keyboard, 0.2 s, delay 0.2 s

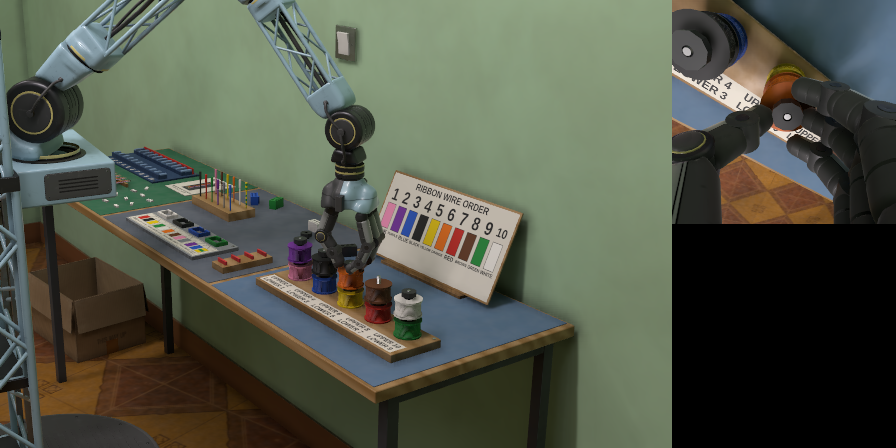R 34 702 1940, 0 100 0, 94 -1 -35, 23, tips 0 -22 175, 30 15 176, 0 25 179, -30 14 177. Base. Camera 821, 0 31 95, 100 -1 0

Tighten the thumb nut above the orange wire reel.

> a1 w1 e23 x15 thumb 0 -1 0
